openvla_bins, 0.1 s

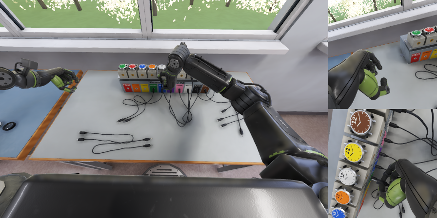R -21 -154 605, -73 -2 68, 59 49 64, 1, tips 18 35 106, 18 57 108, 6 46 63, -10 43 55, -22 42 51. L -407 -108 517, 40 39 83, 16 86 -48, 12, tips 17 -27 106, 17 -66 108, 6 -43 74, -10 -40 66, -22 -39 59. Base. Head 1 56. Camera 557, 0 -56 -83

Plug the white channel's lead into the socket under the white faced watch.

128 126 130 128 128 128 0 128 128 128 128 128 128 128 128 128 128 128 128 128 128 128 128 128 128 128 128 128 34 128 128 128 128 128 128 128 128 128 128 128 128 128 128 128 128 128 128 128 128
